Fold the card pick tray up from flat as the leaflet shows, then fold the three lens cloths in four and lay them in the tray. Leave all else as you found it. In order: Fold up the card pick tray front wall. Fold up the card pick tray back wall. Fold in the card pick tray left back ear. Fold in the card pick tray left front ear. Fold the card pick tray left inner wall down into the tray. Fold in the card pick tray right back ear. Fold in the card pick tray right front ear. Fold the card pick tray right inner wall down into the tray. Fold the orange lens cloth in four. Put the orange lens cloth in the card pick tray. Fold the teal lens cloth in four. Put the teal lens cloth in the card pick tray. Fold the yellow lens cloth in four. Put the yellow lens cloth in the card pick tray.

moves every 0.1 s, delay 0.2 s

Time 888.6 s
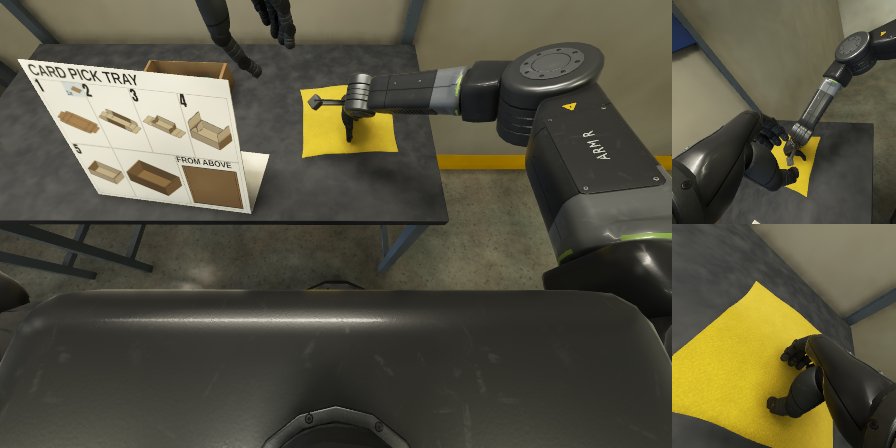C567 R507640388501600500495500600060t515509624i521584625m503584625r487585621l472587609e566558321 L476553337531595504429526435044t515482624i521424626m504424625r487423621l473421610e375525282 E500566

B491488499
B490487499
B490487500
B491487500
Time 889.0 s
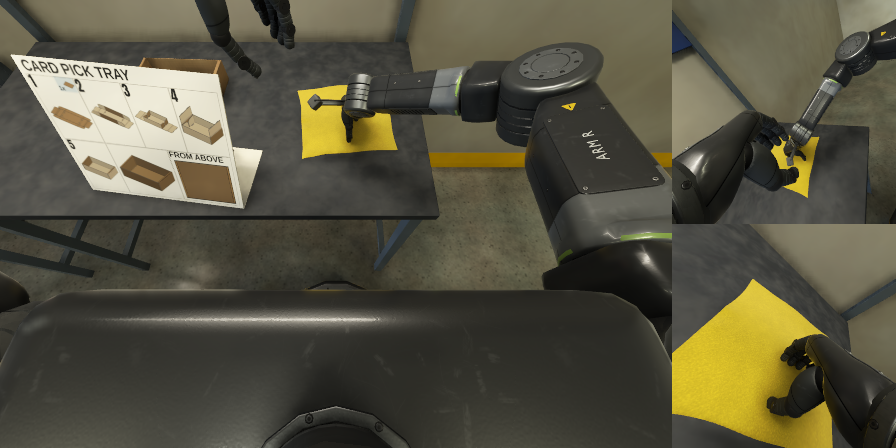C567 R507640388501600500495500600060t515509624i521584625m504584625r487585621l472587609e566558321 L475553337531595504429526435044t515482624i521424626m504424625r487423621l473421610e375525282 E500566

Rm499500500 B492488499
B492489499
B492491500
B493492500
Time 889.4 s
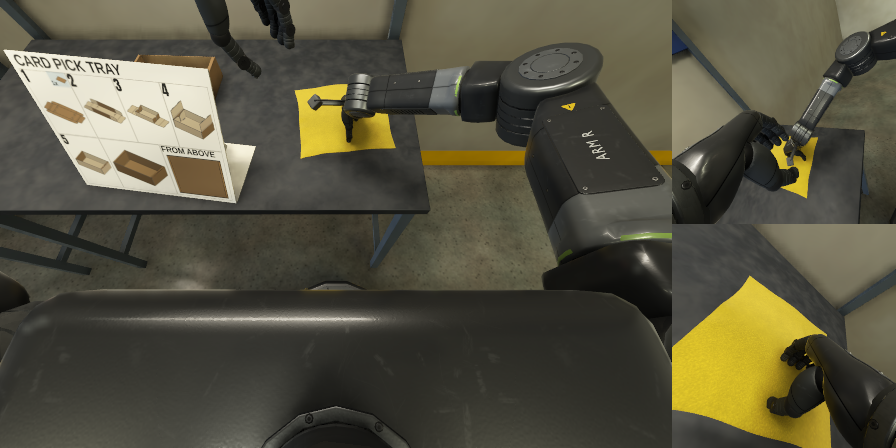C567 R507640388501600500495500600060t515509624i521584625m504584625r487585621l472587609e566558321 L475553337531595504429526435044t515482624i521424626m504424625r487423621l473421610e375525281 E500566

B495493500
B497495500
B498497500
hold
